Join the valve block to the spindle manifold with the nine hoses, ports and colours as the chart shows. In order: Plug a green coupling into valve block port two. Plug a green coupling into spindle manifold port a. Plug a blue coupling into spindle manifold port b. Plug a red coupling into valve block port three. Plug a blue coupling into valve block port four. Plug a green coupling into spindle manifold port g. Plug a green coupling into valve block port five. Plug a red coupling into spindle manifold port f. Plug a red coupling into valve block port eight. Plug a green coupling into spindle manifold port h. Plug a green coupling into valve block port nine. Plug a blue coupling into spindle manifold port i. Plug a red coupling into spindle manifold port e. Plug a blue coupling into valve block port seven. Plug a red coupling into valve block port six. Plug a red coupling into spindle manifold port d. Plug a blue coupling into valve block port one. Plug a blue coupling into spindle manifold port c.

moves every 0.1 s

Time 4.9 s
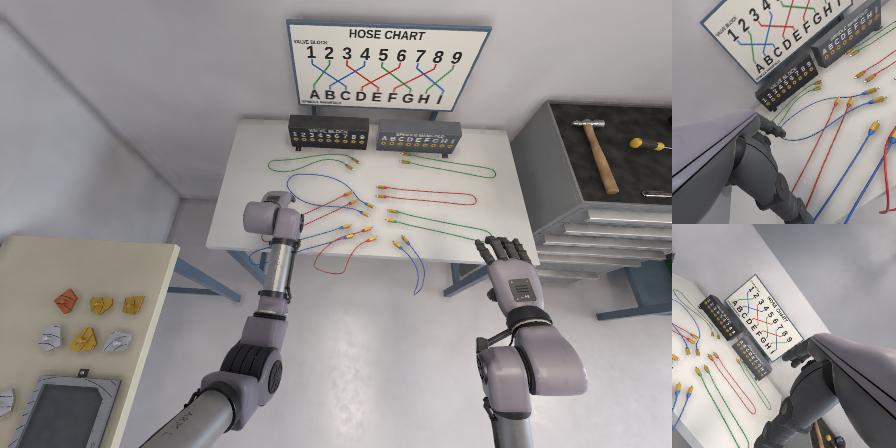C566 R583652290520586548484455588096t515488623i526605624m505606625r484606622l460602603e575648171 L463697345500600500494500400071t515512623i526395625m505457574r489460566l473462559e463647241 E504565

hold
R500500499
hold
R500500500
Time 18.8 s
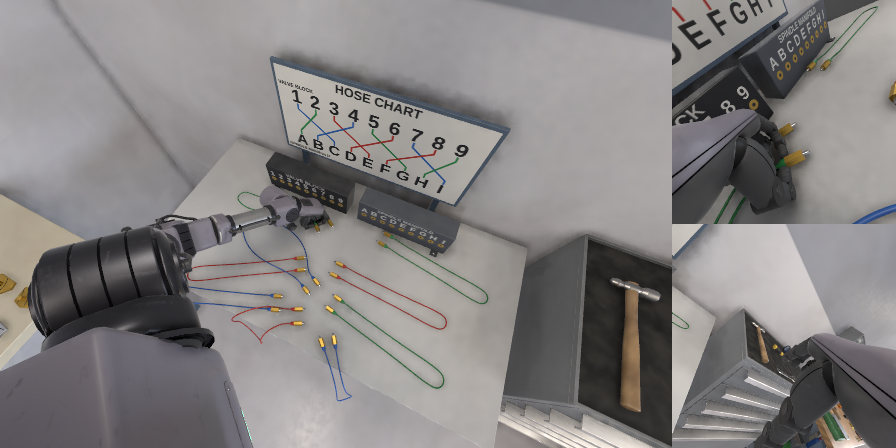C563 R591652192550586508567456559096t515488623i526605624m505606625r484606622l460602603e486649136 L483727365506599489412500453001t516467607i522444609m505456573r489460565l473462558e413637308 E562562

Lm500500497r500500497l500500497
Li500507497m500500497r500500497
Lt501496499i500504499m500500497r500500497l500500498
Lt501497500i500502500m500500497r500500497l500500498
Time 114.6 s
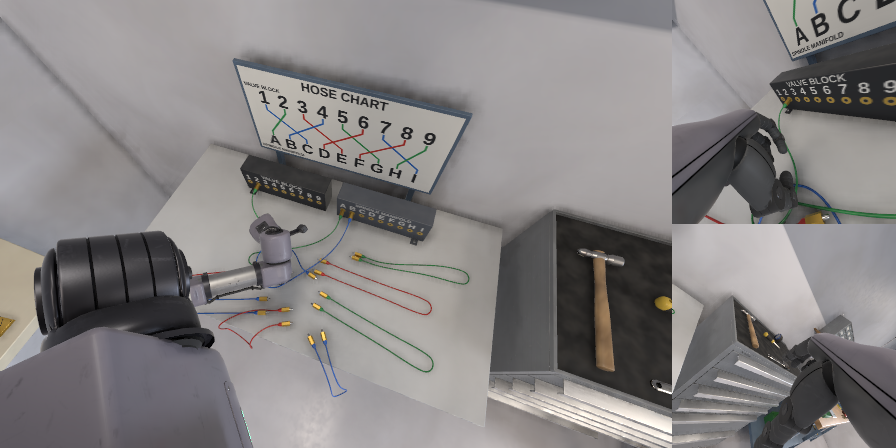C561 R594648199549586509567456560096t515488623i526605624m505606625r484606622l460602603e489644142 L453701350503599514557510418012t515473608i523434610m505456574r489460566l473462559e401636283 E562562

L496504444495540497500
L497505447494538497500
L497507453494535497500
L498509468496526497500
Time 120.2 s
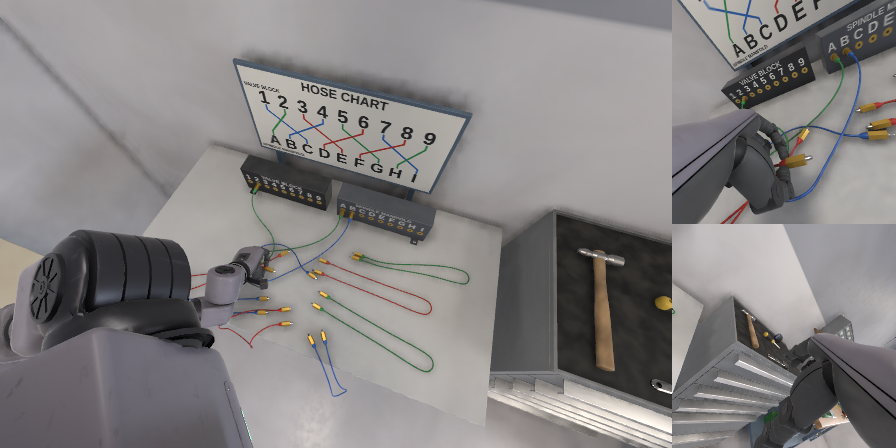C561 R594648199550586509567456560096t515488623i526605624m505606625r484606622l460602603e489644142 L447706326512599500498500400001t515466608i522445609m505455564r488458557l472460552e380616267 E562562

L498500504501496500500t502494497i500505497
L496500509502491501500t502493497i500506497m500500499
L493501517503484501500r500499499l500499499
L491501523503478502500
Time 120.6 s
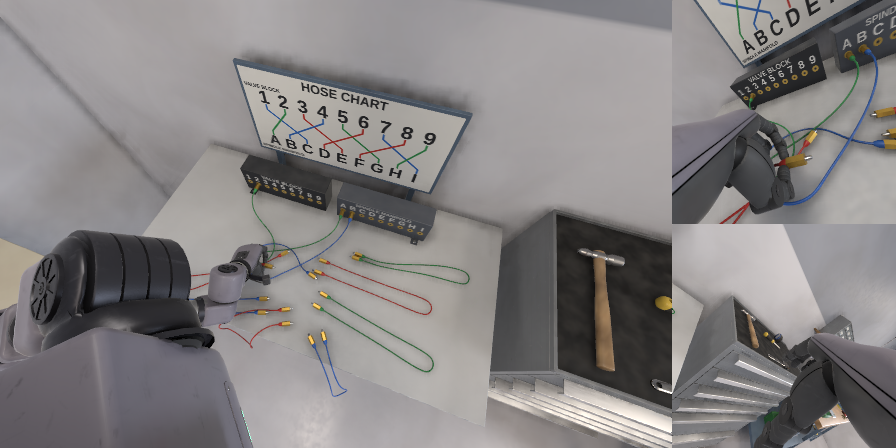C561 R594648199550586509567456560096t515488623i526605624m505606625r484606622l460602603e489644142 L446706329511599503510502401000t515465608i522445609m505455563r488458556l472460552e382618268 E562562

L488502531504471503500t502493497i499507497
L487501535505466503500t502491497i499508496
L486501538506463503500t502490496i499509495
L485502538506463504500t502488495i499510494
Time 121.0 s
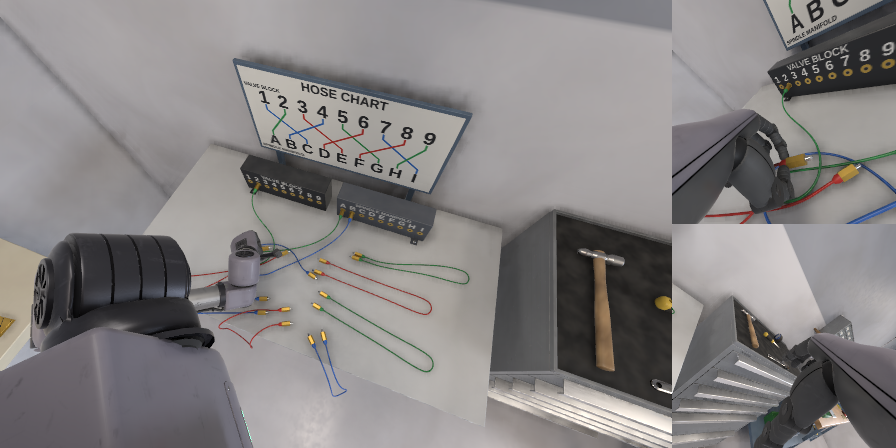C561 R594647199550586509567456560096t515488623i526605624m505606625r484606622l460602603e489644142 L440706343505599513552509415000t515465608i522446610m505455563r488457556l472459551e389626276 E562562

L485502538506463504500t503487494i499512493
L486501537505464504500t504486493i499513492
L486501537505465504500
L486501539505464504500
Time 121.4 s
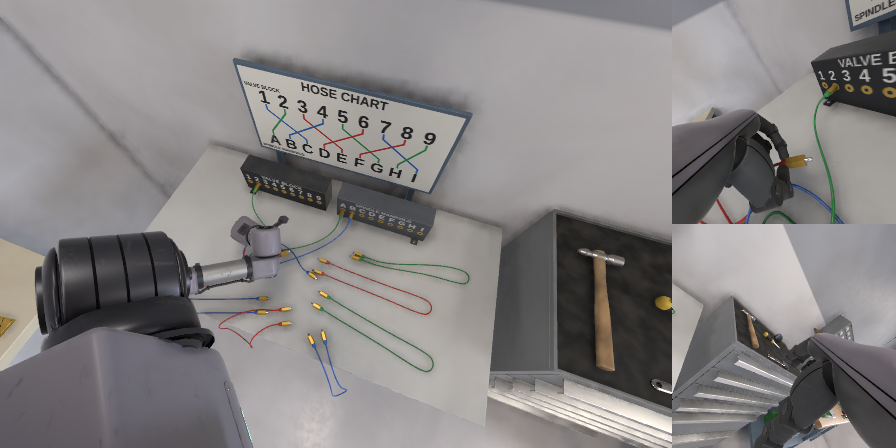C561 R594648199550586509567456560096t515488623i526605624m505606625r484606622l460602603e489644142 L433707359492598519586517452000t514464608i521446610m505455563r488457556l472459551e400634290 E562562

L488502539505466504500
L491502538504470503500
L495504536503476502500
L500505536503483502500
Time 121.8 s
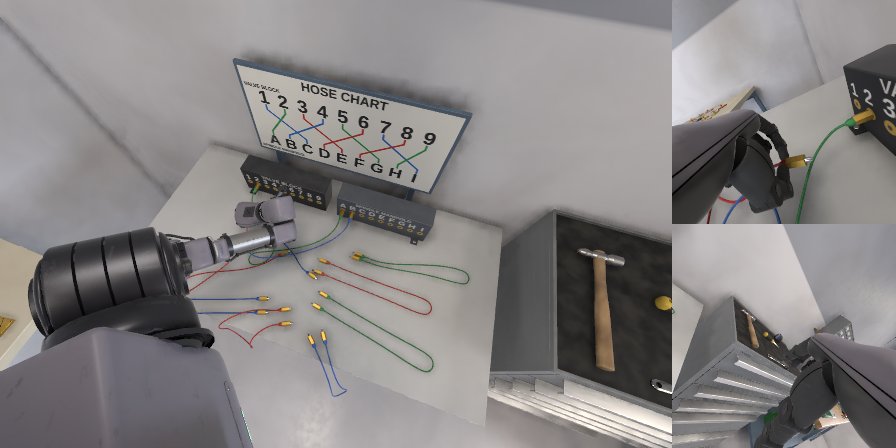C561 R594647199550586509567456560096t515488623i526605624m505606625r484606622l460602603e489644142 L429708372481596519597521489000t514464608i521446610m505455563r488457556l472459551e414637306 E562562

L505506534502491502500
L509506531501496501500
L509504525500499500500
L507502519
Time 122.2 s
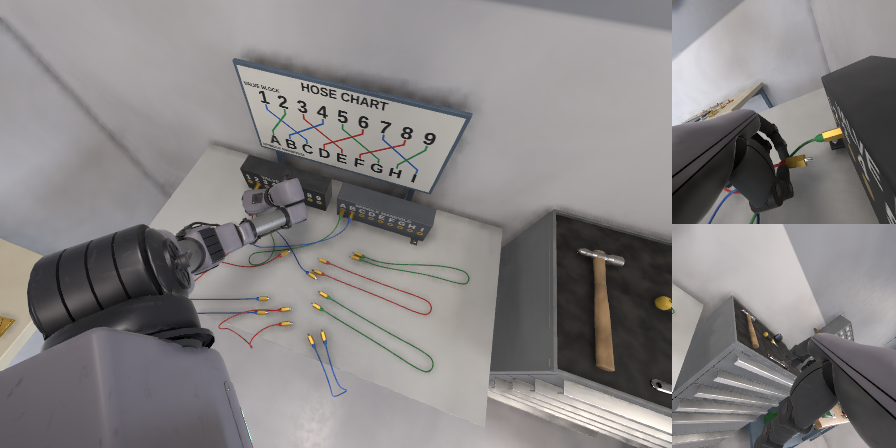C561 R594647199550586509567455560096t515488623i526605624m505606625r484606622l460602603e489644142 L431711386477596518597523502000t514464608i521446610m505455563r488457556l472459551e429639314 E562562

L505501513
L504501508
L502500504
L500500502
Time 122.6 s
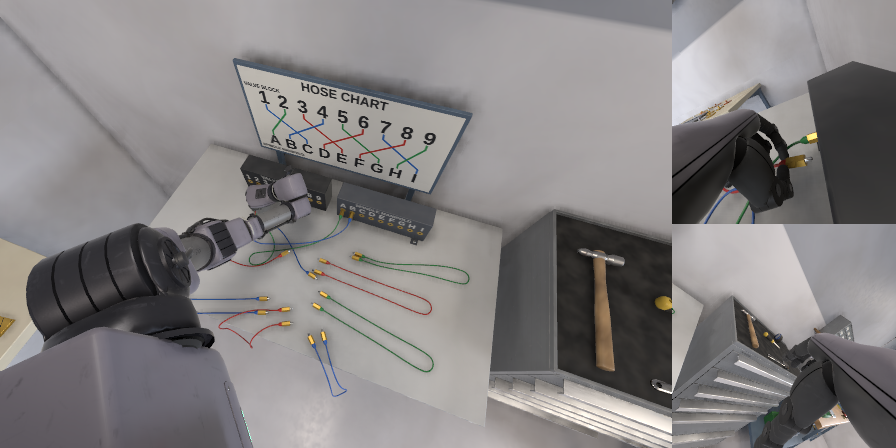C561 R594648199550586509567456560096t515488623i526605624m505606625r484606622l460602603e489644142 L433711390477596518597523502000t514464608i521446610m505455563r488457556l472459551e434639316 E562562

hold
hold
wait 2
L501500502
L503499504501501500500
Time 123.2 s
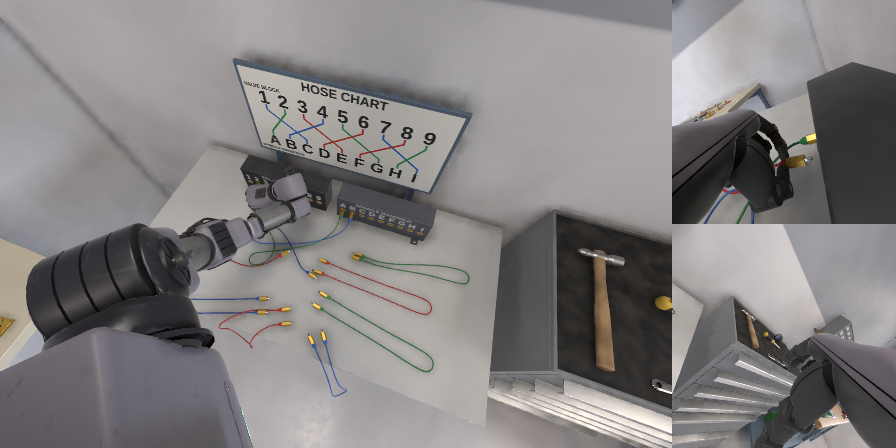C561 R594648199550586509567456560096t515488623i526605624m505606625r484606622l460602603e489644142 L433711391477596519597523502000t514464608i521446610m505455563r488457556l472459551e434639316 E562562

L504499507
L504499509
L504499510
L504499510
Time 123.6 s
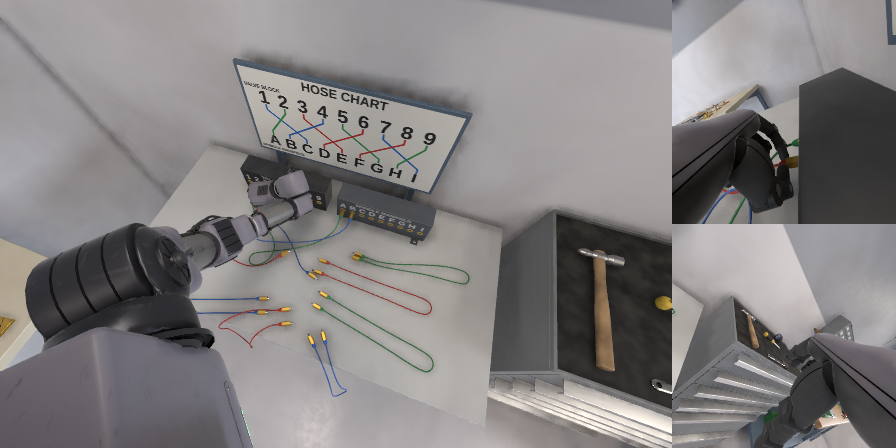C561 R594648199550586509567456560096t515488623i526605624m505606625r484606622l460602603e489644142 L435711394477595519597523501000t514464608i521446610m505455563r488457556l472459551e437638318 E562562

L504499509
L505498508
L505498508t504488494i499512492
L504498508t505487494i499513491
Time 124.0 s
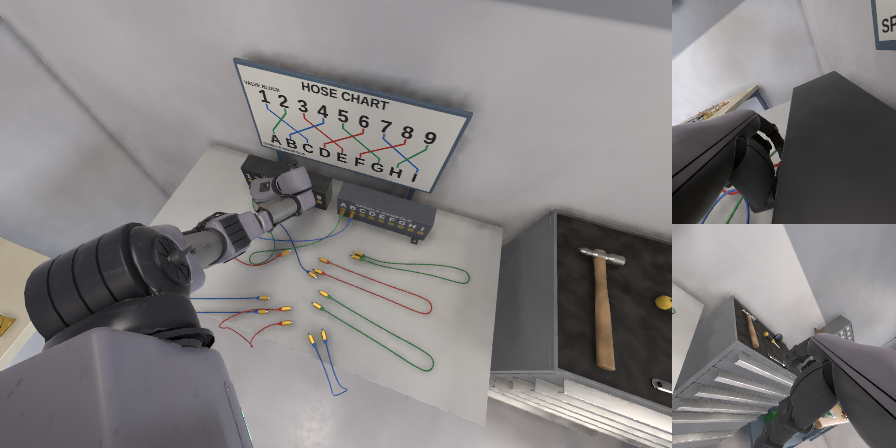C561 R594648199550586509567456560096t515488623i526605624m505606625r484606622l460602603e489644142 L436711396477595519597523501000t514464608i522446610m505455563r488457556l472459551e441638320 E562562

L504497508
hold
hold
hold
L504497507t506482490i498518486
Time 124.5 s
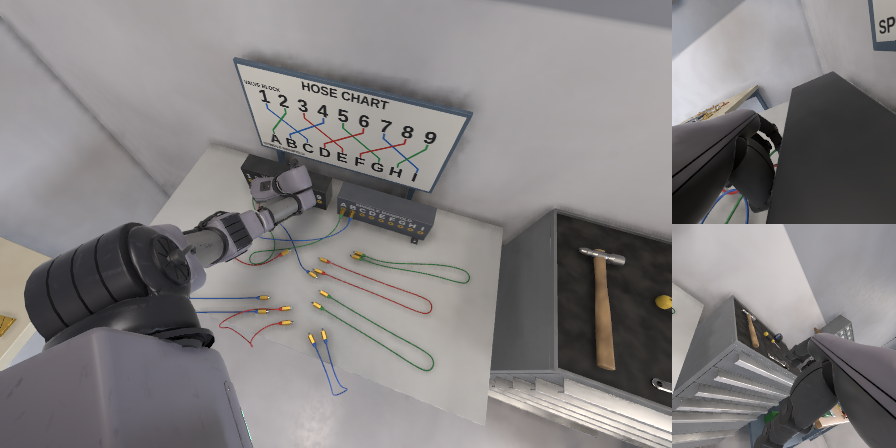C562 R594648199549586509567456560096t515488623i526605624m505606625r484606622l460602603e489644142 L436711397477595519597523501000t513463608i522445610m505455563r488457556l472459551e442637320 E562562

L505497509t507481489i499519485
L506496512i499520485
L507495514
L508495517t506482489
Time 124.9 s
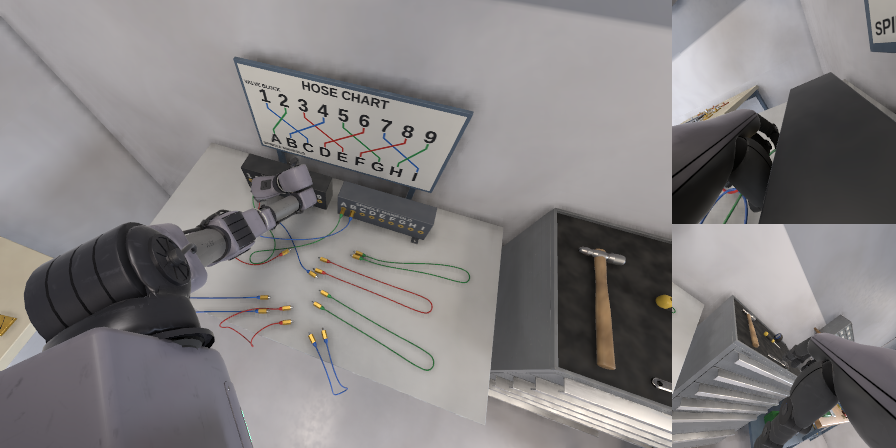C562 R594648199549586509567456560096t515488623i526605624m505606625r484606622l460602603e489644143 L436710398477595519597523501000t513463608i522445610m505455563r488457556l472459551e444637322 E562562

L508495516
L509494517
L509495516
hold
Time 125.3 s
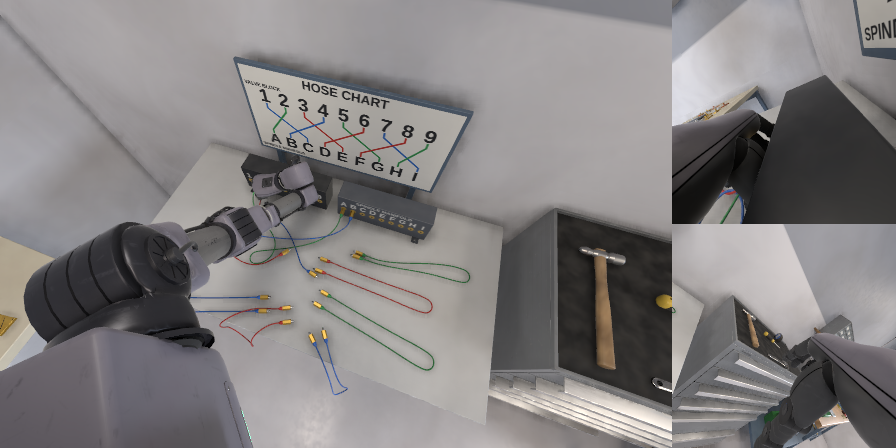C562 R594648199549587509567456560096t515488623i526605624m505606625r484606622l460602603e489644143 L437710400476595518597524501000t507462607i522445610m505455563r488457556l472459551e447636323 E562562

hold
hold
L506496510
L504497507
L502498503501501499500
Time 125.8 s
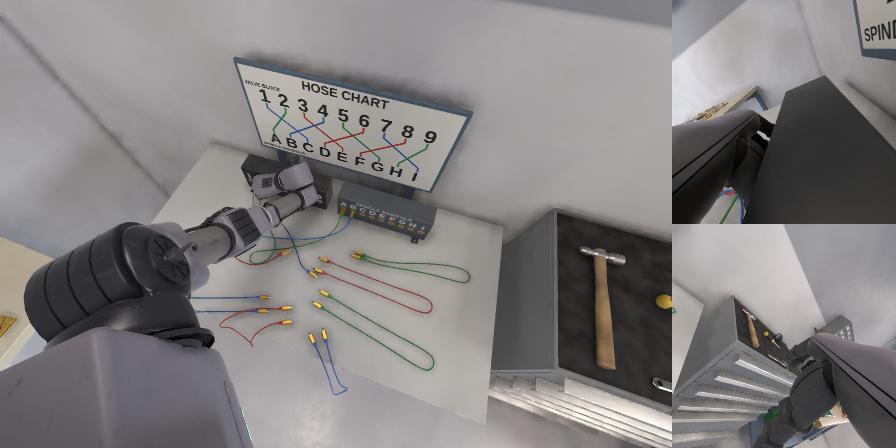C562 R594648199549586509567456560096t515488623i526605624m505606625r484606622l460602603e489644143 L437710400477595519597524501000t507462607i522445610m505455563r488457556l472459551e446636323 E562562

L500500498
L499501496
L498502495
L498502495t509484491i499518487
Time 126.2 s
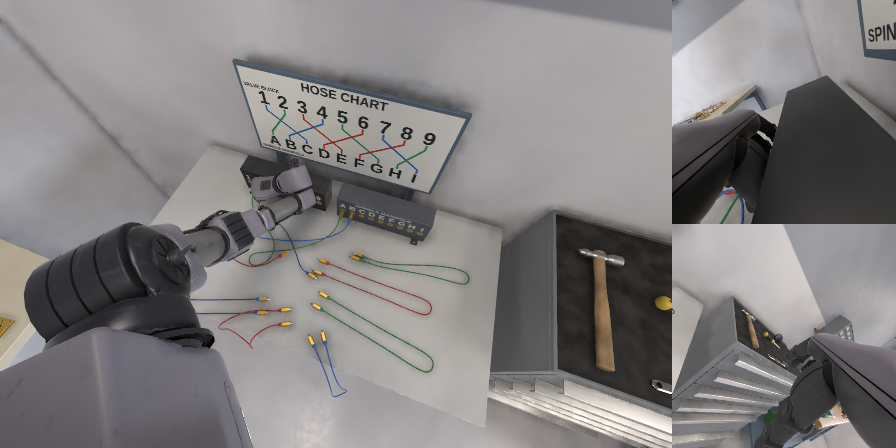C561 R594648200550586509567456560096t515488623i526605624m505606625r484606622l460602603e489644142 L436711399478595520597523501000t510462607i522445610m505455563r488457556l472459551e443637320 E562562

Lt507487493i499515489
Lt507485491i499517488
Lt507482489i499518486
Lt505485492i499515490
L500501498t502495498i500505497
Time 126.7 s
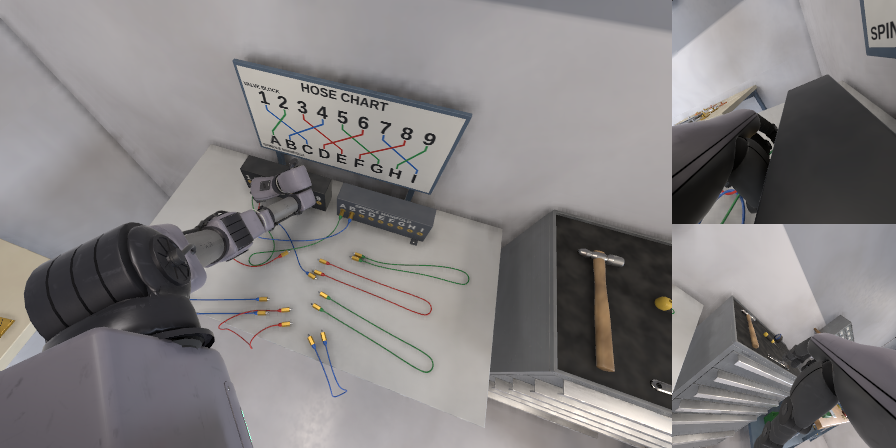C561 R594648200550586509567455560096t515488623i526605624m505606625r484606622l460602603e489644142 L436711399478595520597523501000t510463607i522446610m505455563r488457556l472459551e442637320 E562562

L500501500t500501500i500499500
hold
Lt500501500i500499500
Lt501501500i500499500
Lt501503500i500497500
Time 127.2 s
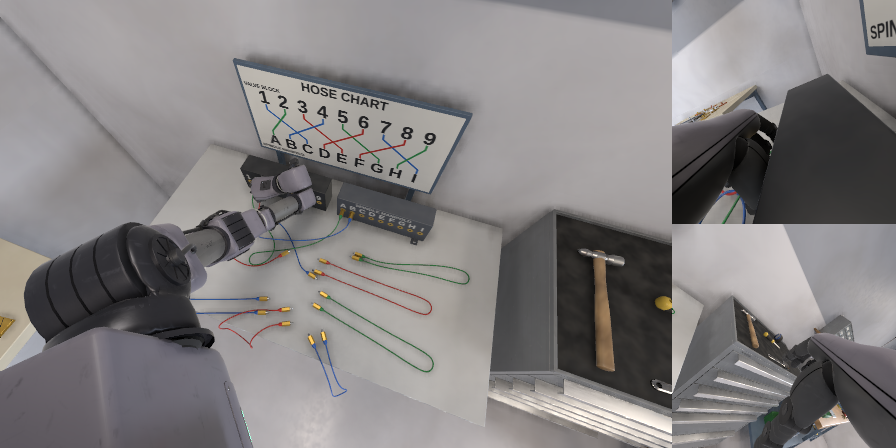C561 R594648199550586509567456560096t515488623i526605624m505606625r484606622l460602603e489644142 L436711399477595520597523501001t510465608i522443610m505455563r488457556l472459551e443637321 E562562

L500500500t503506500i501493500m500501503r500501503l500501502
Lt505506500i501493499m500501506r500503506l501502505
L500498500t504503501i500497500r500503506l501503505
L501496498t503499501m500500506r500502506l500502506
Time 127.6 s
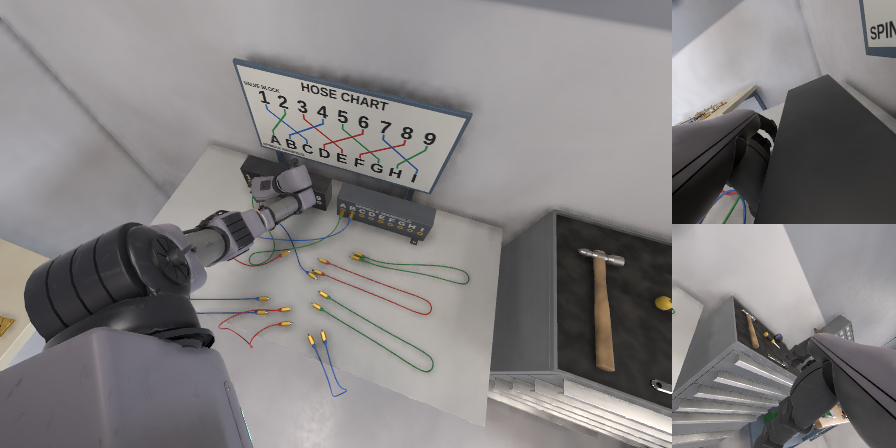C561 R594648199550586509567456560096t515488623i526605624m505606625r484606622l460602603e489644142 L436710399477595520597523501009t515471608i522437610m505456568r489460561l473462556e443637321 E562562

L500490495i500502500m500500506r500500505
L500484491t501500500i500499500l500500503
L498480485500502500500t500503500i500497500r500500502
L499480479499505500500m500500501
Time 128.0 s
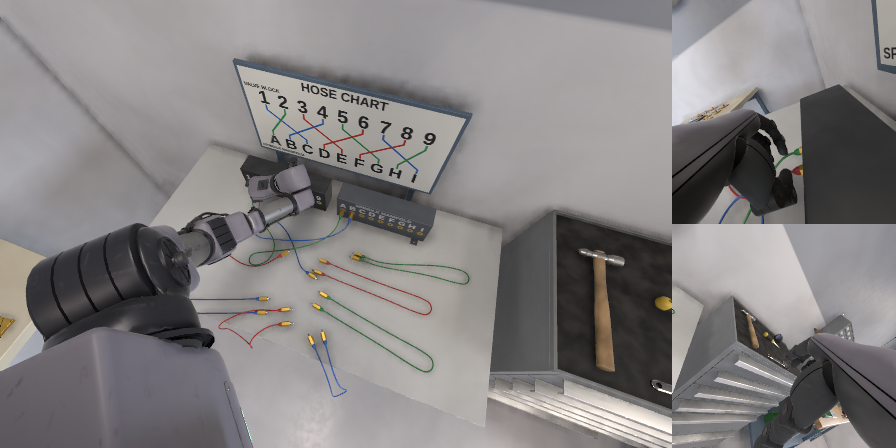C561 R594648199549586509567456560096t515488623i526605624m505606625r484606622l460602603e489644142 L436704394478595521597523499010t515471608i522436610m505456574r489460566l473462559e434637318 E562562

L502483473498511500500
L508487468497519500500i500499500
L513494464496527499500
L518499461495533499500
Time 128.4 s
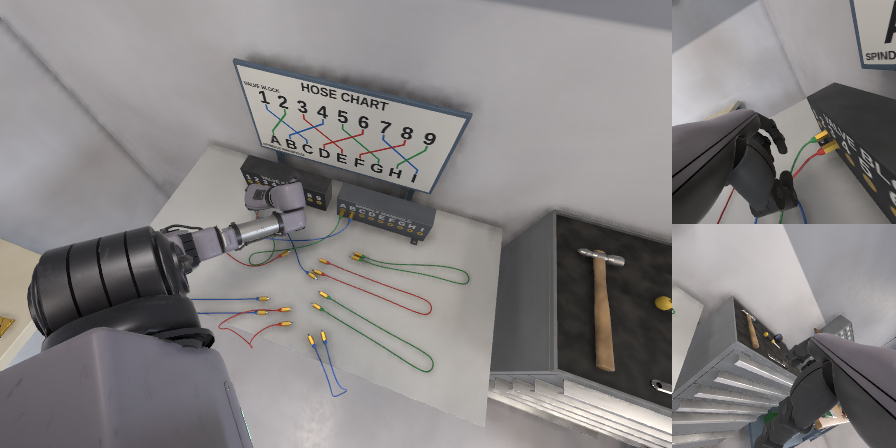C561 R594648199549586509567456560096t515488623i526605624m505606625r484606622l460602603e489644142 L440699381485596522593522469012t515473608i523435610m505456574r489460566l473462559e416636309 E562562

L521503462494536499500
L523504462494538499500
L522504464495537499500
L521503465495536499500
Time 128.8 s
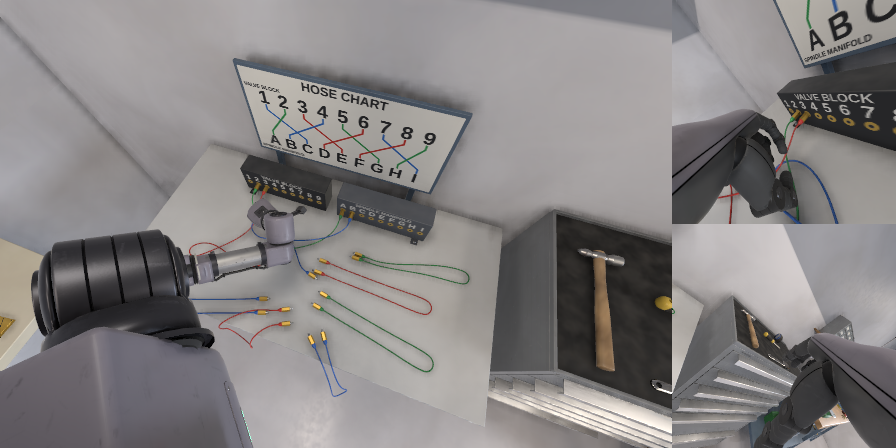C561 R594648199550586509567456560096t515488623i526605624m505606625r484606622l460602603e489644142 L449700366496598520565517426012t515473608i523435610m505456574r489460566l473462559e404635294 E562562

L522503464495537498500
L522503464495538498500
L523504463495539498500
L523504463494538498500
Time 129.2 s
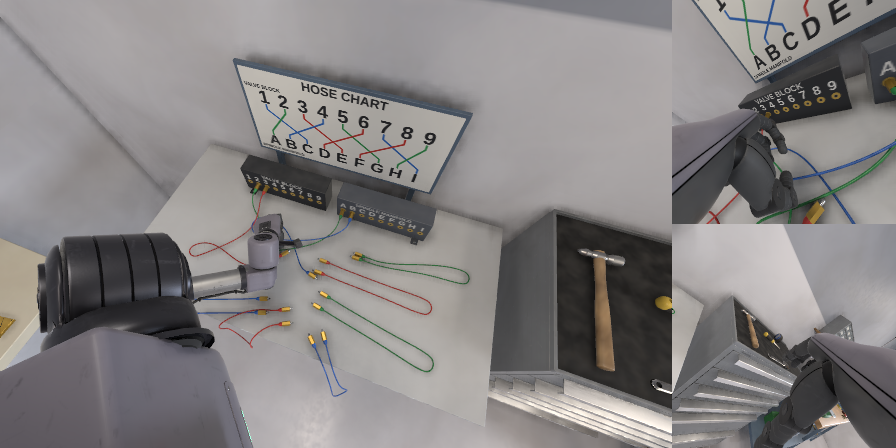C561 R594648199550586509567456560096t515488623i526605624m505606625r484606622l460602603e489644142 L458701353505599513525511404012t515473608i523435610m505456574r489460566l473462559e395631282 E562562

L524503463494538498500
L523503463494538498500
L522504465495537498500
L522505468495535499500
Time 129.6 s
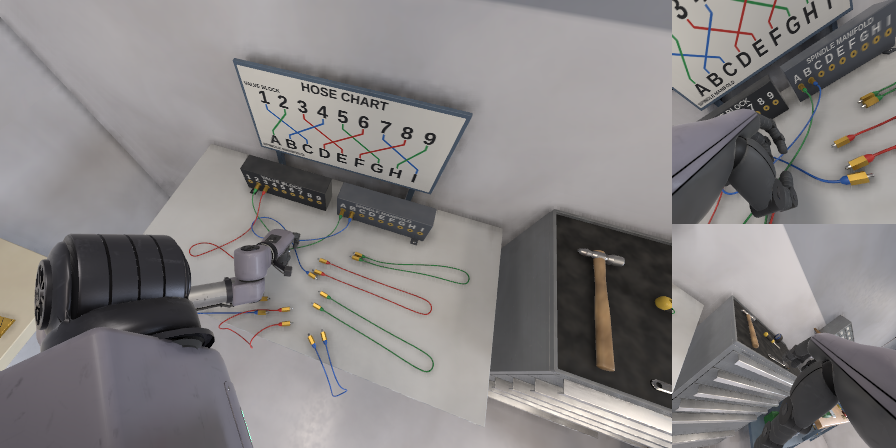C561 R594648199550586509567456560096t515488623i526605624m505606625r484606622l460602603e489644142 L468703336510600500467503406012t515473608i523435610m505456574r489460566l473462559e389627276 E562562

L519507476496528499500
L515509485497520498500
L510512494498512499500
L506514500
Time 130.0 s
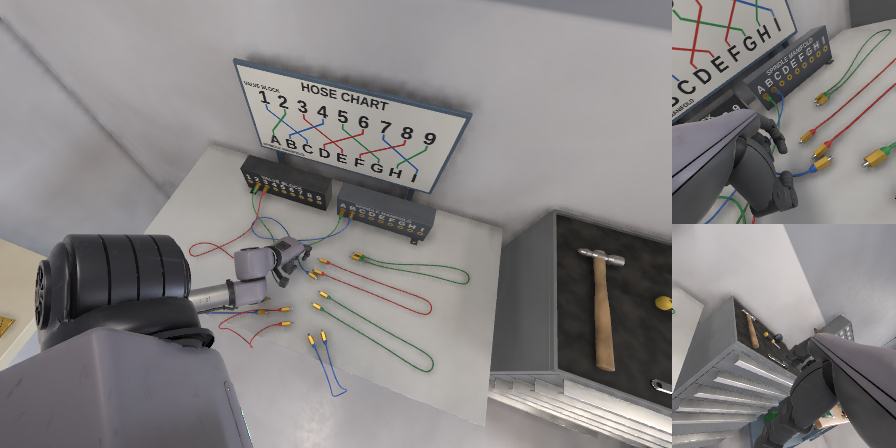C561 R594648199550586509567456560096t515488623i526605624m505606625r484606622l460602603e489644142 L474707330510599494444500417012t515473608i523435610m505456574r489460566l473462559e390628274 E562562

L504512503499502500500
L502508503
L501504502
hold
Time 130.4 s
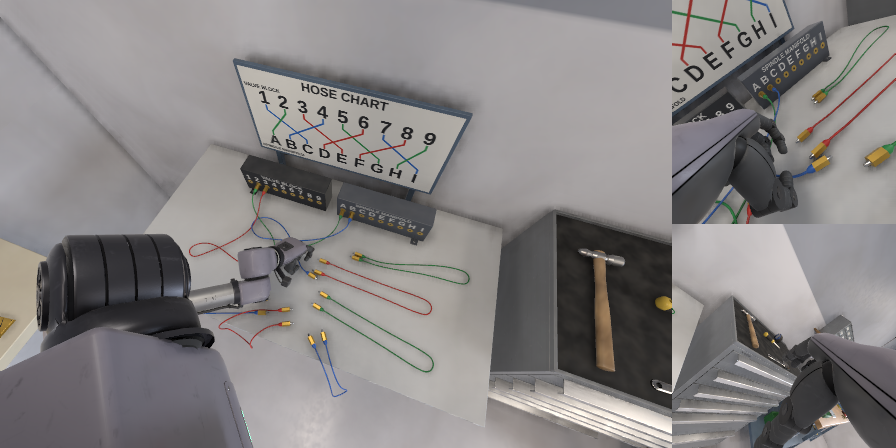C561 R594648199550586509567456560096t515488623i526605624m505606625r484606622l460602603e489644142 L475710331510599493444500417012t515473608i523435610m505456574r489460566l473462559e393630274 E562562

hold
hold
L501502499500496500500
L503503497500491500500
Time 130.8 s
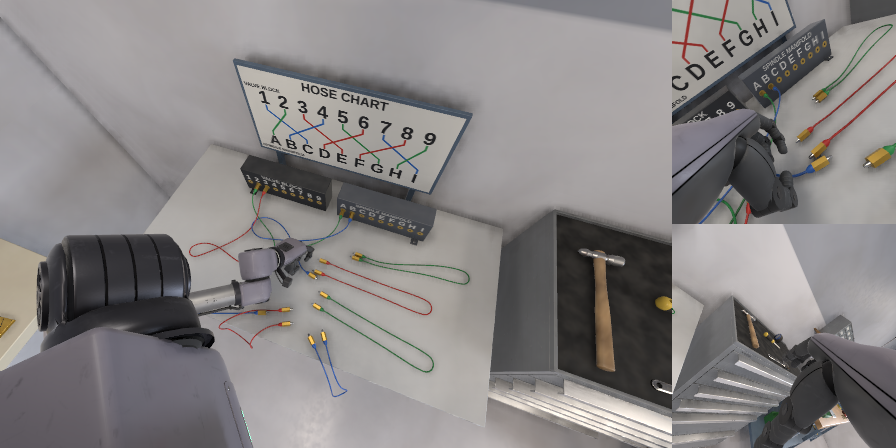C561 R594648199550586509567456560096t515488623i526605624m505606625r484606622l460602603e489644142 L475710331510599494447500415012t515473608i523435610m505456574r489460566l473462559e393631273 E562562

L506505495500485500500
L507507494500480500500
L507512493500480500500
L505516493500483500500
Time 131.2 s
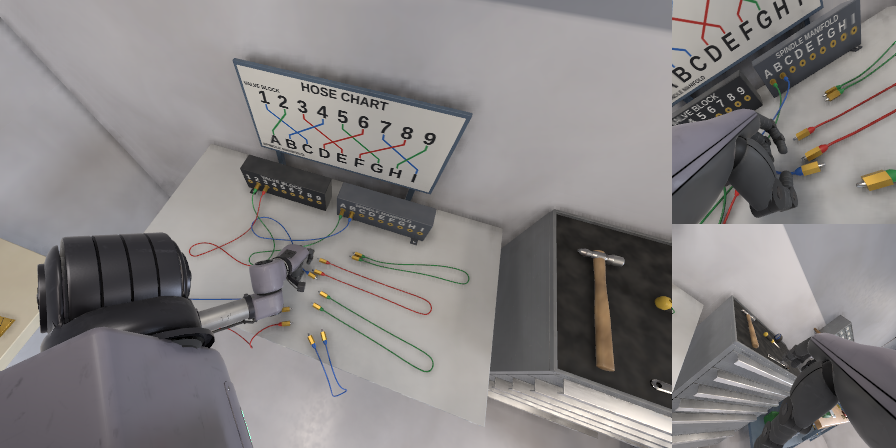C561 R594647199550586509567456560096t515488623i526605624m505606625r484606622l460602603e489644142 L478714328512599496470500405012t515473608i523435610m505456574r489460566l473462559e401636264 E562562

L502519495500489500500
L501519498
L500516499
L501510500
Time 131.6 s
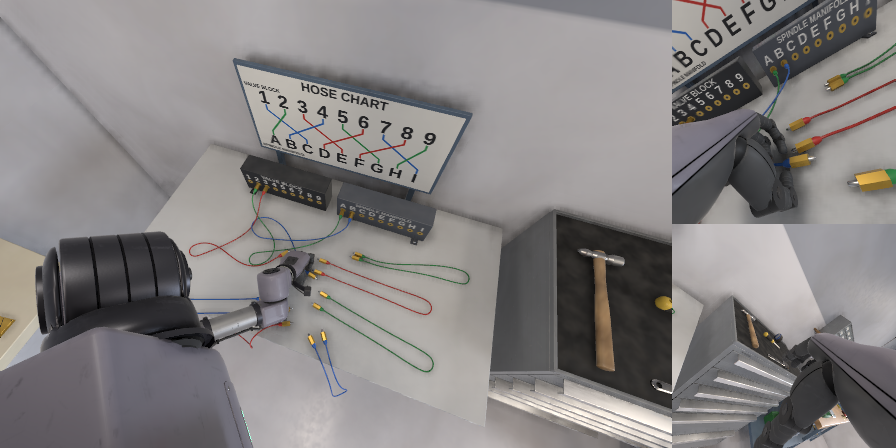C561 R594648199550586509567456560096t515488623i526605624m505606625r484606622l460602603e489644142 L478721327512599497477500403012t515473608i523435610m505456574r489460566l473462559e407639261 E562562

L502506499
L503503499
L503502500
L502502500
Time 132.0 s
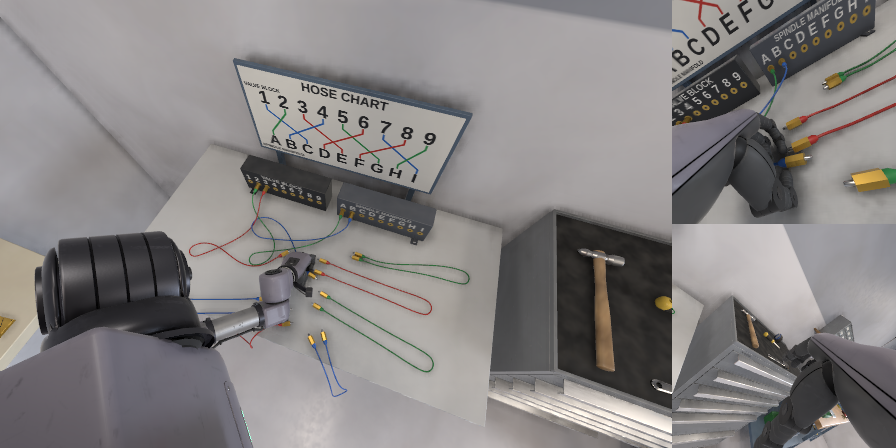C561 R594648199550586509567456560096t515488623i526605624m505606625r484606622l460602603e489644142 L479722327512599497476500403012t515473608i523435609m505456574r489460566l473462559e408640260 E562562

hold
Li500499500
hold
Lt501500501
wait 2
L501500500
Li500499501
L500502500
Lt500499500i500502500
Lt500496500i500505500
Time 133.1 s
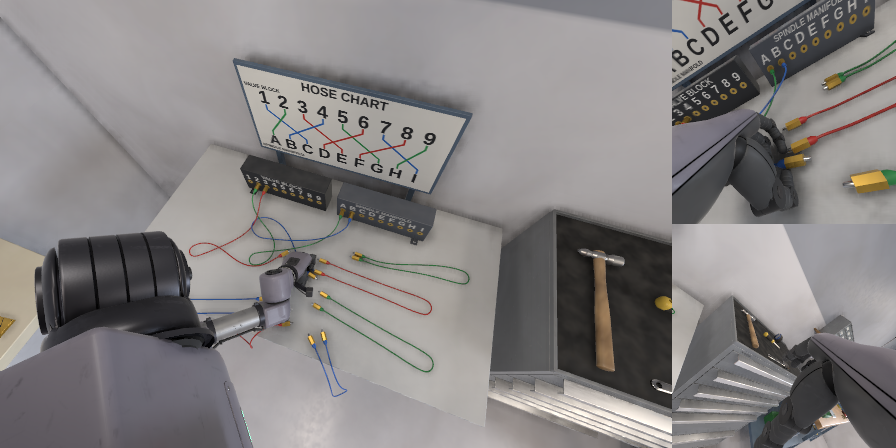C561 R594648199550586509567456560096t515488623i526605624m505606625r484606622l460602603e489644142 L479722327512599497476500403011t516472608i523435609m505456574r489460566l473462559e409640260 E562562

hold
Li500505500
Li500505500
Lt500498500i500505500
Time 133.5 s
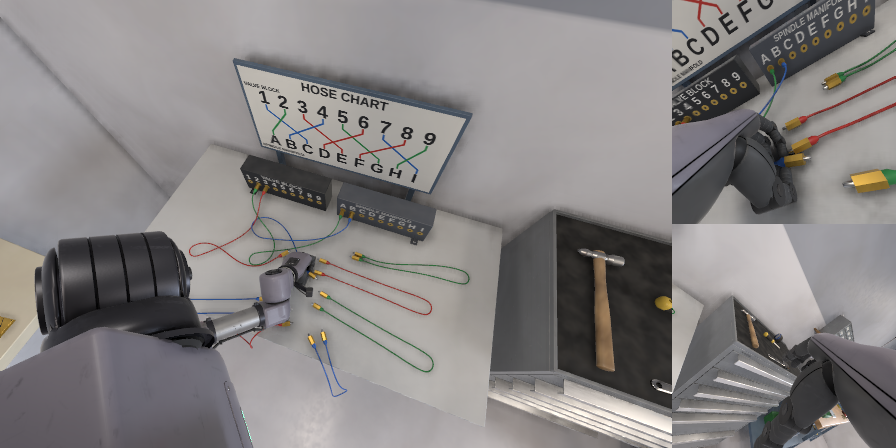C561 R594648199550586509567456560096t515488623i526605624m505606625r484606622l460602603e489644142 L479722327512599497476500403004t516469608i522442609m505456574r489460566l473462559e409640260 E562562

Li500505500
Lt500501500i500500501
Lt500498499i500502498m500500499r500500499l500500499
L500502499t501493497i500505496m500500497r500500497l500500497
Lt501491496i500508495
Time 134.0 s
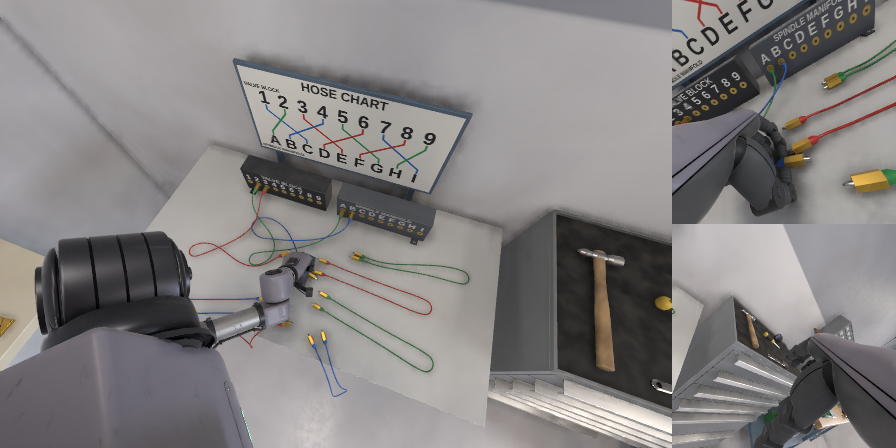C561 R594648199550586509567456560096t515488623i526605624m505606625r484606622l460602603e489644142 L479722327512599497476500403002t516468607i522444608m505456573r489460565l473462558e409640260 E562562

Lt501492497m500500497r500500497
Lt501492498i500508497m500500497r500500497l500500498
L500499500m500500497l500500498
L500496500m500500497r500500497l500500498
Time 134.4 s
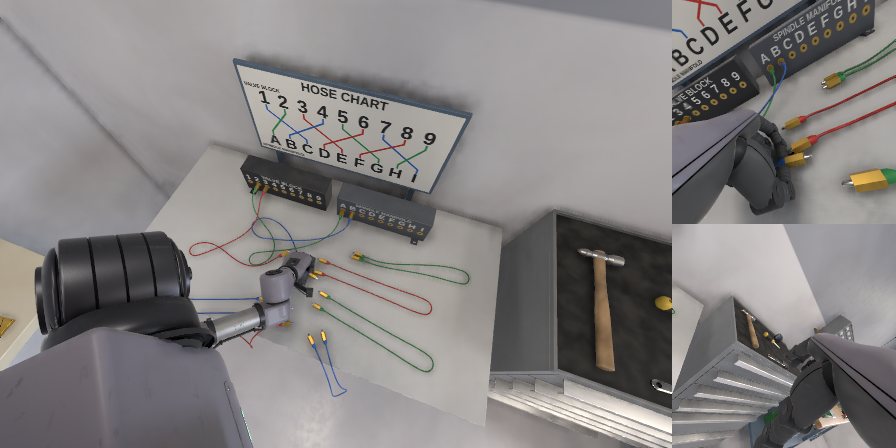C561 R594648199550586509567456560096t515488623i526605624m505606625r484606622l460602603e489644142 L479722327512599497476500403000t515466607i522445608m505456569r489460561l473462555e409640260 E562562

L500492500t501491497i499508496m500500497r500499497l500499498
L500487501
L498481503t502491497i499509496m500500497r500499498l500499498
L494477507
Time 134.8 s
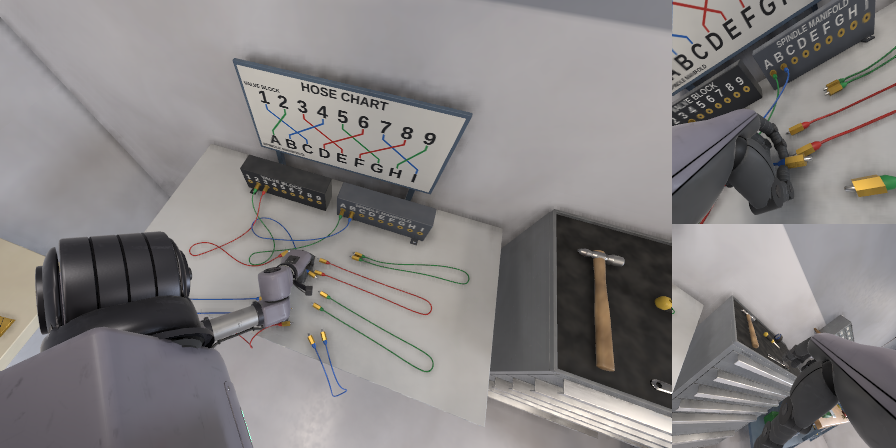C561 R594647199550586509567456560096t515488623i526605624m505606625r484606622l460602603e489644142 L479717327512599497477500403000t514465607i522445609m505456566r488459558l473461553e407639260 E562562

L488475514i499509495m500499497r500499498l500499498
L484476520
L485481519
L489487513
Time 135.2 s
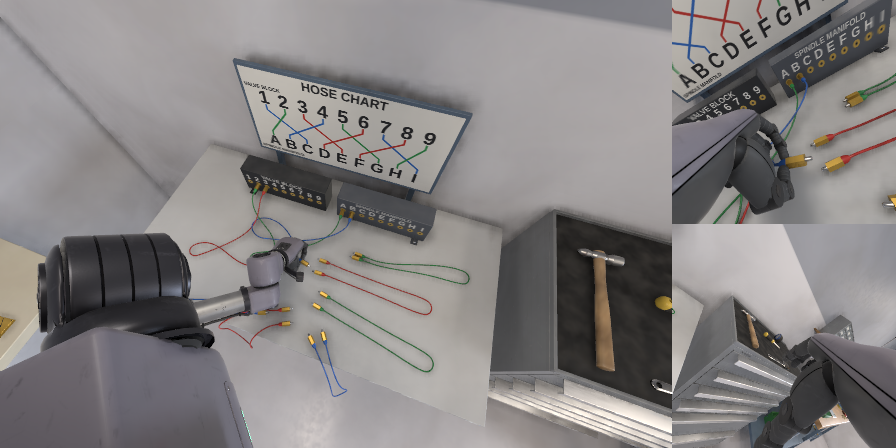C561 R594648200549586509567456560096t515488623i526605624m505606625r484606622l460602603e489644142 L474708334512599497476500403000t515466608i522446609m505455563r488458556l472461551e397634269 E562562

L495494506
hold
hold
hold
hold
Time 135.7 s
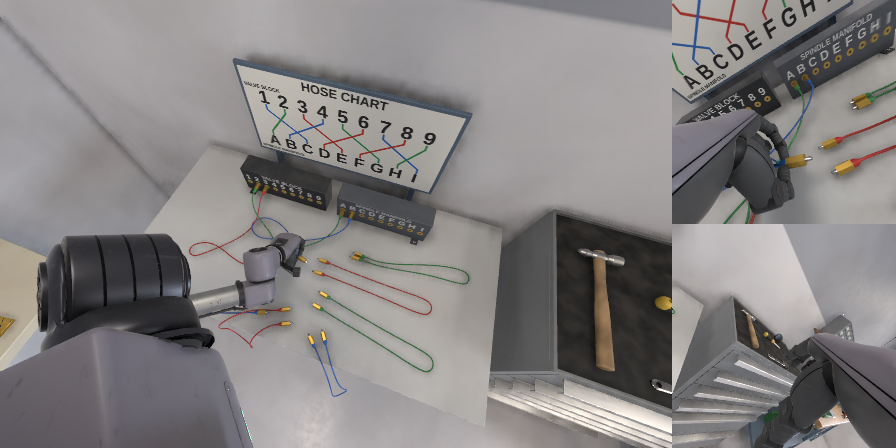C561 R594648199550586509567456560096t515488623i526605624m505606625r484606622l460602603e489644142 L472706336512599497476500403000t515466608i522446609m505455563r488458556l472460551e395632272 E562562

hold
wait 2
L498500502501496500500t503487494i499512492r500499500l500499500
L495500505502491500500t504487494
L489501511503484500500t504486493i499514491
